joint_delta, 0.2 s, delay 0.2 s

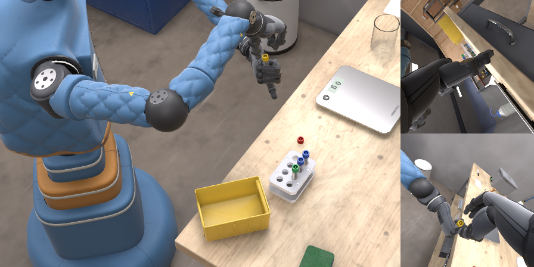R joints 118 41 -97 93 93 -60 20, 602 -155 175, 0 0 -100, 83 56 0, 37, tips 16 20 123, 26 74 125, 6 74 125, -13 40 66. L joints 86 4 -101 62 56 18 -62, 666 -181 79, 85 -53 0, 53 85 0, 0, tips 104 -55 75, 25 -44 54, 6 -43 51, -14 -43 54. Torso joints 307. Camera 314 -1375 1409, 5 62 -78, 98 -17 -7

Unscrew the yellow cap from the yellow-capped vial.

R497492501491498502499501t500500500i500500500m500501500r500500500 L500500500501500500500500t500500500i500498500m500498499r500499499
